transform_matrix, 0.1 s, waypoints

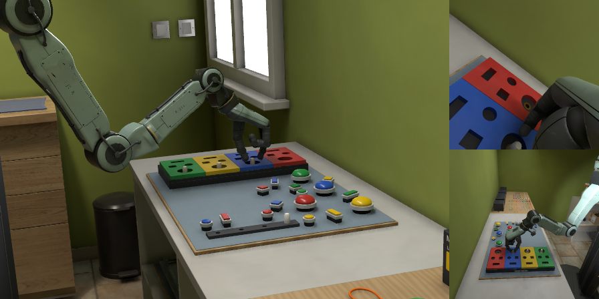R 581 358 74, 1 1 -100, 95 33 1, 12, tips 20 34 149, 20 78 150, 8 52 90, -13 48 79. Base. Camera 678 -1611 572, -9 97 -24, 100 8 -5
matrix: -0.327 0.945 0.005 0.581 0.945 0.326 0.011 0.358 0.008 0.008 -1.000 0.074; gripper: 0.012; thumb: 0.020 0.034 0.149; index: 0.020 0.078 0.150; middle: 0.008 0.052 0.090; ring: -0.013 0.048 0.079
base: 0.000 0.000 0.000

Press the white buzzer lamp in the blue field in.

matrix: -0.332 0.943 0.013 0.580 0.943 0.332 0.003 0.357 -0.002 0.013 -1.000 0.081; gripper: 0.013; thumb: 0.020 0.034 0.148; middle: 0.008 0.052 0.089; ring: -0.013 0.049 0.079
